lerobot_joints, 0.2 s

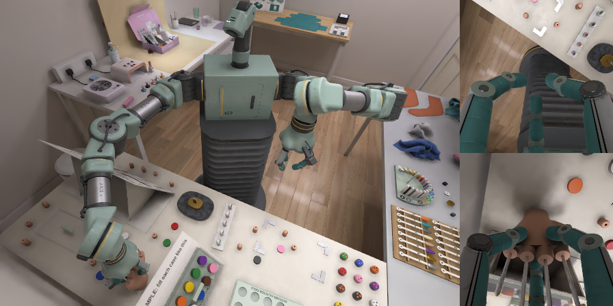R joints 98 36 -113 53 -103 95 23, 629 -372 107, 0 -1 -100, -79 61 0, 33, tips 0 -22 147, 20 11 147, -25 15 147. L joints 112 29 -82 106 -112 128 -22, 424 107 323, 0 0 -100, 55 -84 0, 28, tips 0 22 147, 19 -11 147, -19 -11 147. Torso joints 316. Base. Camera 851 -142 844, -67 11 -73, 10 99 6
{"right_j1.pos": 97.6, "right_j2.pos": 36.0, "right_j3.pos": -112.9, "right_j4.pos": 52.9, "right_j5.pos": -102.7, "right_j6.pos": 94.7, "right_j7.pos": 23.2, "right_grip.pos": 23, "right_thumb_x.pos": 0.0, "right_thumb_y.pos": -22.1, "right_thumb_z.pos": 146.8, "right_index_x.pos": 19.8, "right_index_y.pos": 11.0, "right_index_z.pos": 146.6, "right_middle_x.pos": -24.6, "right_middle_y.pos": 14.5, "right_middle_z.pos": 146.6, "left_j1.pos": 112.2, "left_j2.pos": 29.1, "left_j3.pos": -81.8, "left_j4.pos": 105.6, "left_j5.pos": -111.7, "left_j6.pos": 128.3, "left_j7.pos": -22.3, "left_grip.pos": 20, "left_thumb_x.pos": 0.0, "left_thumb_y.pos": 21.9, "left_thumb_z.pos": 146.8, "left_index_x.pos": 19.3, "left_index_y.pos": -11.0, "left_index_z.pos": 146.8, "left_middle_x.pos": -18.6, "left_middle_y.pos": -11.1, "left_middle_z.pos": 146.7, "t1.pos": 315.9, "forward.pos": 0.0, "left.pos": 0.0, "turn_left.pos": 0.0}

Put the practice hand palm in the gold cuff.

{"right_j1.pos": 97.6, "right_j2.pos": 36.0, "right_j3.pos": -112.9, "right_j4.pos": 52.9, "right_j5.pos": -102.7, "right_j6.pos": 94.7, "right_j7.pos": 23.2, "right_grip.pos": 22, "right_thumb_x.pos": 0.0, "right_thumb_y.pos": -23.8, "right_thumb_z.pos": 146.9, "right_index_x.pos": 14.8, "right_index_y.pos": 9.0, "right_index_z.pos": 146.6, "right_middle_x.pos": -25.1, "right_middle_y.pos": 14.2, "right_middle_z.pos": 146.4, "left_j1.pos": 112.2, "left_j2.pos": 29.1, "left_j3.pos": -81.8, "left_j4.pos": 105.6, "left_j5.pos": -111.7, "left_j6.pos": 128.3, "left_j7.pos": -22.3, "left_grip.pos": 20, "left_thumb_x.pos": 0.0, "left_thumb_y.pos": 21.9, "left_thumb_z.pos": 146.8, "left_index_x.pos": 19.4, "left_index_y.pos": -11.0, "left_index_z.pos": 146.9, "left_middle_x.pos": -18.9, "left_middle_y.pos": -11.3, "left_middle_z.pos": 146.8, "t1.pos": 315.9, "forward.pos": 0.0, "left.pos": -0.2, "turn_left.pos": 0.0}
